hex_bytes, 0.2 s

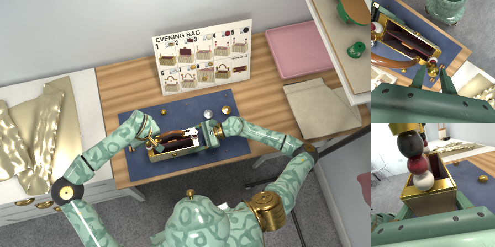R 16 1312 355, -92 32 -22, -24 0 97, 80. L -144 1174 317, 1 100 0, -84 0 -54, 35. Base. Camera 1386, 0 95 31, 100 0 0

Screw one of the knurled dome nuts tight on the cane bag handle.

8008008008008008005AD7FE8018047F78102A0AF1800800800
